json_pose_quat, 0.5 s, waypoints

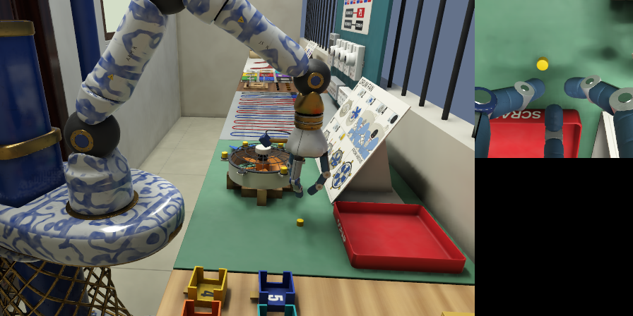R 493 163 887, 1 1 -100, 21 98 1, 21, tips 0 -18 146, 17 10 146, -16 9 146. Base. Camera 613 -569 1256, -33 87 -38, 93 36 1
{"arm": {"position": [0.493, 0.163, 0.887], "rotation": [0.003, 0.107, 0.994, 0.003], "gripper": 0.021, "thumb": [0.000, -0.018, 0.146], "index": [0.017, 0.010, 0.146], "middle": [-0.016, 0.009, 0.146]}, "base": [0.000, 0.000, 0.000]}

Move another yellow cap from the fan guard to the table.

{"arm": {"position": [0.473, 0.250, 0.958], "rotation": [0.001, 0.106, 0.994, 0.002], "gripper": 0.008, "thumb": [0.000, -0.017, 0.146], "index": [0.015, 0.009, 0.146], "middle": [-0.014, 0.009, 0.146]}}
